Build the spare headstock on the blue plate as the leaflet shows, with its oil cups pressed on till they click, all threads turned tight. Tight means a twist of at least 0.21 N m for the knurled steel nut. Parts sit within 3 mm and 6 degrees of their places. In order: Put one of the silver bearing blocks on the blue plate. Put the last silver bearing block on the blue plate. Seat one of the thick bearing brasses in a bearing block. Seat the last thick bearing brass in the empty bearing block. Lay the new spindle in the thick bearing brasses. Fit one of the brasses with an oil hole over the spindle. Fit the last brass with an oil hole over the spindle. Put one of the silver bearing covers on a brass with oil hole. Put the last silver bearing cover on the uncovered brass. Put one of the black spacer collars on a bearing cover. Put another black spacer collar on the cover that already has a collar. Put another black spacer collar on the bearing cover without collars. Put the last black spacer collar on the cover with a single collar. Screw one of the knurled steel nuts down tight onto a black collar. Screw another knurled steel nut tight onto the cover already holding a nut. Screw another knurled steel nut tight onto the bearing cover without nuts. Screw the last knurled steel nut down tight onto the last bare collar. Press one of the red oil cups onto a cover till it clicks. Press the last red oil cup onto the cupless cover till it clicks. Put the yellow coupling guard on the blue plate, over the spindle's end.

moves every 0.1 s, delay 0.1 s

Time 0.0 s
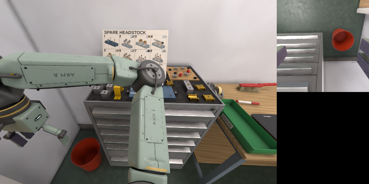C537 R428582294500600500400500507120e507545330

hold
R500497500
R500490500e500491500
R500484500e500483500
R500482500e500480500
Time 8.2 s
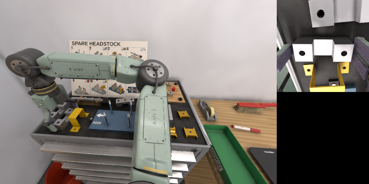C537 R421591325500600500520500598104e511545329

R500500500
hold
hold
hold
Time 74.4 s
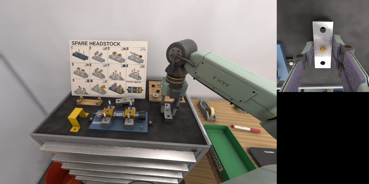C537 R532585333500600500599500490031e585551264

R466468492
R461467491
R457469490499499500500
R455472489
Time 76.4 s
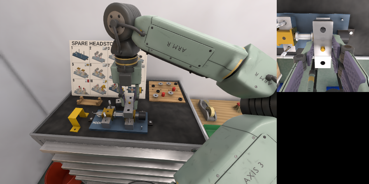C537 R492567323500600500600500494031e569536286

R500518500
R500513500
R500508500
R500503500
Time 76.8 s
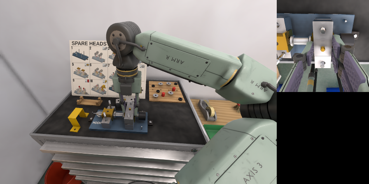C537 R492575323500600500600500494031e571539286

R500501500
hold
hold
R500501500500500500510
R500501500500500500508
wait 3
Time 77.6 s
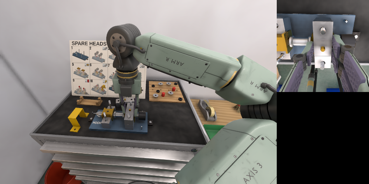C537 R492576323500600500600500494031e571539287

R500501500
hold
hold
R500497500
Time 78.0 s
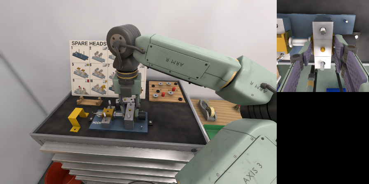C537 R492576323500600500600500494040e571539286

R500492501
R499485504500499500500
R497478510500498500500
R495480515500497500540
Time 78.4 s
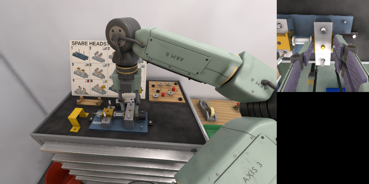C537 R491571324500600500600500495040e570538287

R494486518500496500540
R493493521500495500540
R493498524500495500540
R492504527500494500540
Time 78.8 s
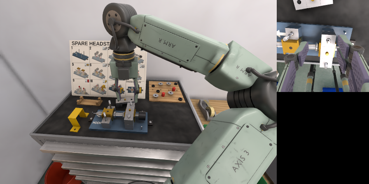C537 R489566333500600500600500501057e565535292

R491512529500493500540
R491520530501493500534
R491527530501493500500
R493527525501495500500
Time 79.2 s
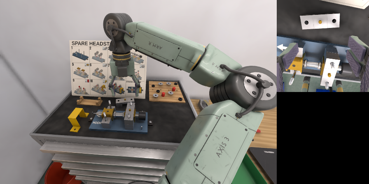C537 R485572345500600499599500511092e560538301

R495523518501497500500
R497517510501498500500
R499511504
R500506501
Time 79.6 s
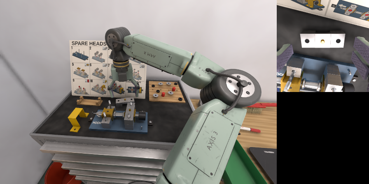C537 R483581352500600500599500516104e557542306

R500502500
hold
hold
R500506500
R499513500500499500500e503510503
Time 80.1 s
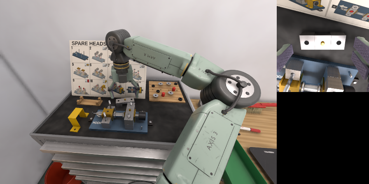C537 R483582352500600500599500516104e558543306

R499519500
R500521500
R500517500
R500510500
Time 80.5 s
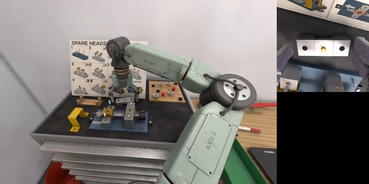C537 R483589352500600500599500517104e559547307

hold
hold
R500500500500500500477
hold
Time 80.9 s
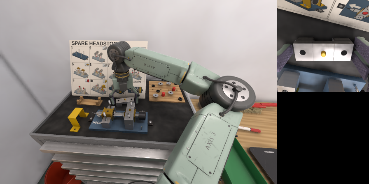C537 R483592352500600500599500517104e559548308

hold
hold
hold
hold
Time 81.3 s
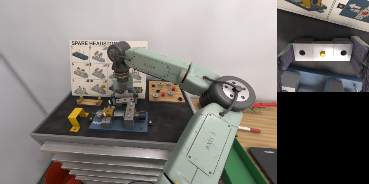C537 R483592352500600500599500517092e559548308

hold
hold
hold
hold
R500494499
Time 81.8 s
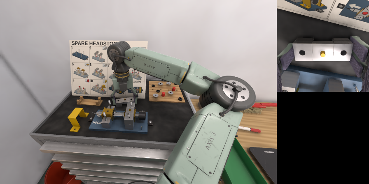C537 R483592352500600500599500517092e559548308

R500487499500499501500
R499474497500495501500
R497463493500491500500
R494455488500484499500
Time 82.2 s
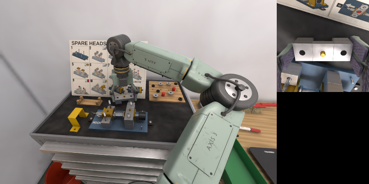C537 R483584351499600500598501522092e559546307

R491454484500478499500
R490461481500473500500
R490472479500471500500
R489484478499469500500
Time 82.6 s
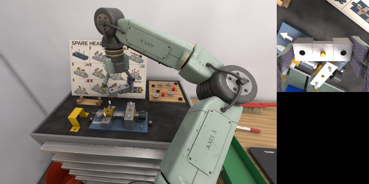C537 R479566344500600501585500553092e555540307

R489493478499469500500
R489497479499470500500e495502506
R489497479500470500500e496497502
R489497478500469500500e495501505
